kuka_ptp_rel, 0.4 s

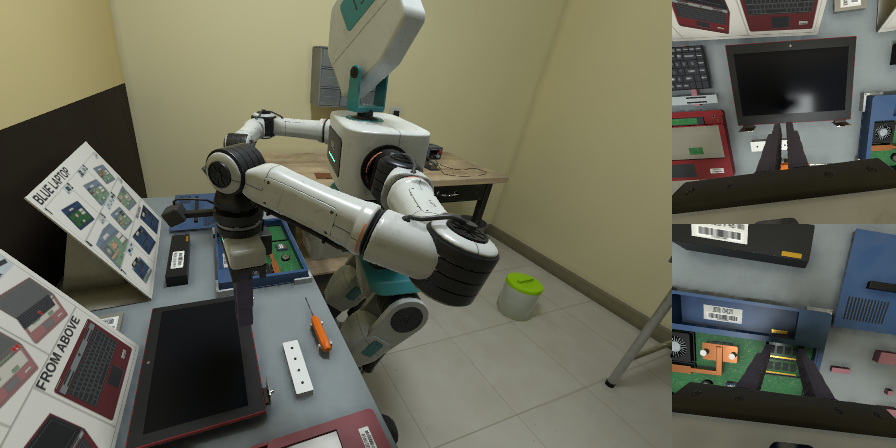R joints 89 24 -91 107 -91 89 -108, 399 -53 39, 0 0 -100, 19 -98 0, 47. L joints 97 86 -84 118 -84 101 -131, 349 409 118, 0 0 -100, 28 -96 0, 10. Torso joints 284. Base. Camera 293 837 512, -18 -88 -45, -98 16 9

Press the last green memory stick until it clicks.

R: PTP_REL {A1 -0.67, A2 0.03, A3 -0.53, A4 0.15, A5 -0.82, A6 -0.59, A7 0.15}
R: GRIP(47.5)
L: GRIP(9.9)
